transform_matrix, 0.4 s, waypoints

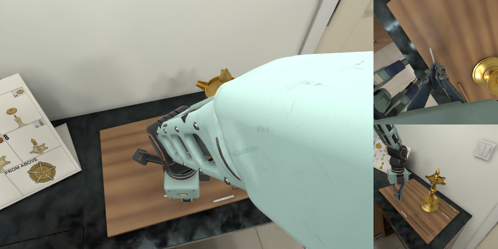R 395 121 71, 1 -1 -100, 99 -15 1, 4. Base. Camera 206 119 657, 55 -4 -83, -14 -99 -5
matrix: 0.150 0.989 0.012 0.395 0.989 -0.150 -0.008 0.121 -0.006 0.013 -1.000 0.071; gripper: 0.004
base: 0.000 0.000 0.000

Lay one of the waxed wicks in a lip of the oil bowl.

matrix: 0.431 0.901 -0.044 0.413 0.895 -0.433 -0.103 0.091 -0.112 0.005 -0.994 0.161; gripper: 0.000
